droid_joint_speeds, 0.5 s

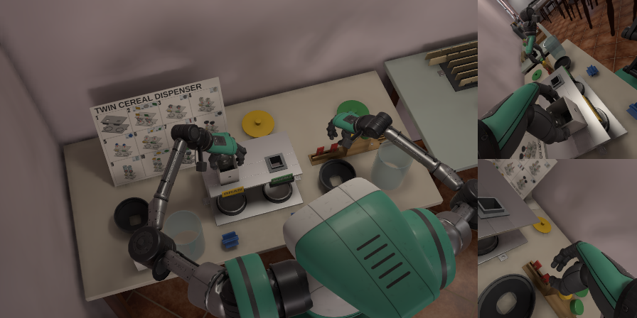R joints 40 56 -42 101 58 -55 12, 542 -238 914, 3 6 -100, 93 38 5, 15, tips 15 32 124, 24 61 125, 7 62 125, -10 40 66, -21 39 59. L joints 68 42 -60 82 101 -78 -58, 519 136 977, 0 0 -100, 1 100 0, 59, tips 15 -10 124, 23 -84 125, 6 -84 125, -10 -42 57, -22 -41 51. Torso joints 301. Base. Camera -319 304 2464, 49 -12 -86, -27 -96 -2

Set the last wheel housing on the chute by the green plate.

[0.00, 0.00, 0.00, 0.00, 0.00, 0.00, 0.00, 0.85, 0.000, 0.000, 0.000, 0.000, 0.000, 0.000, 0.000, 0.000, 0.000, 0.000, 0.000, 0.000, 0.000, 0.000, 0.000, 0.00, 0.00, 0.00, 0.00, 0.00, 0.00, 0.00, 0.26, 0.000, 0.012, 0.000, 0.000, -0.009, 0.000, 0.000, -0.012, 0.000, 0.000, 0.003, 0.013, 0.000, 0.002, 0.011, 0.000, 0.000, 0.000, 0.000]
